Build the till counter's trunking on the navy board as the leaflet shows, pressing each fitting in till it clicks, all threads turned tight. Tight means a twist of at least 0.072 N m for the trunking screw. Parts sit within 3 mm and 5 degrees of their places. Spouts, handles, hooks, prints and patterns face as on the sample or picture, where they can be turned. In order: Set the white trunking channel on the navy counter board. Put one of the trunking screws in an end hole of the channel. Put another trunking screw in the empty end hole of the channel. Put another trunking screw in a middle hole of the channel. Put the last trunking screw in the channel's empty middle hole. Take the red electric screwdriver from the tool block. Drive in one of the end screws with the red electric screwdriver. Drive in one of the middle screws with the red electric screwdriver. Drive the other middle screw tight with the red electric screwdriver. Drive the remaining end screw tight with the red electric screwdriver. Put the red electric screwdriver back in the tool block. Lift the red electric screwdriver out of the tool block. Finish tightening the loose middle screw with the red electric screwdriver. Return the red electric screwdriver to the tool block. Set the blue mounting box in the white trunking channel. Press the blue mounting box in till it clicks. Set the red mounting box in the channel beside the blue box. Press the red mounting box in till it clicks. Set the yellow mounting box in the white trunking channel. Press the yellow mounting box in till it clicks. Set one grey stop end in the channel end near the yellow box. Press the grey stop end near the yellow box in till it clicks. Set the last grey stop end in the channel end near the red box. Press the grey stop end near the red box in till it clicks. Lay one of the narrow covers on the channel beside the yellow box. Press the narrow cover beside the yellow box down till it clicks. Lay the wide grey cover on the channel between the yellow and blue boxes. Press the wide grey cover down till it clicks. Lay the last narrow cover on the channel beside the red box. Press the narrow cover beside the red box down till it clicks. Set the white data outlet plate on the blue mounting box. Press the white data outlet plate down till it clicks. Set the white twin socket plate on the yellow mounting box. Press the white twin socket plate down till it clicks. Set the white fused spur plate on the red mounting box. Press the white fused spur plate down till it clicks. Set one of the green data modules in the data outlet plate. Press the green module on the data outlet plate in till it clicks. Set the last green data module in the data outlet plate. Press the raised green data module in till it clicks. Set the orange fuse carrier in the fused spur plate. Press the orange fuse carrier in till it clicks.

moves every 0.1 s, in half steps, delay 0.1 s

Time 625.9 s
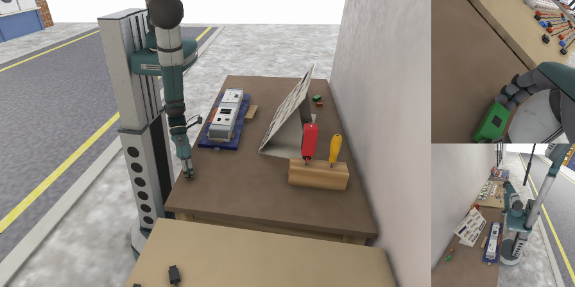C533 R468666463509600501510500400049t515512625i524578626m506575626e462530466

Ri500494500
Rt500501500i500499500
Rt500506500i500498500m500498500
Rt501508499i500498499
Ri500497499m500497500
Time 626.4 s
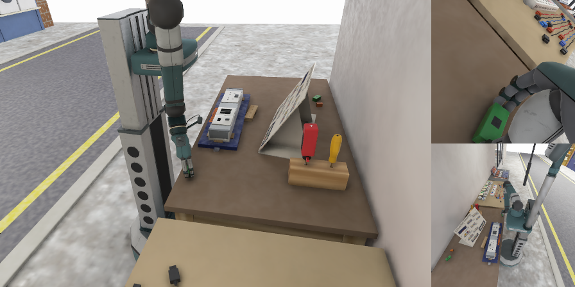C533 R468666463509600501510500400048t515512625i524574626m506575625e462530466

Ri499495499m500496499
hold
Rt500506500
Rm500498500
R500496500
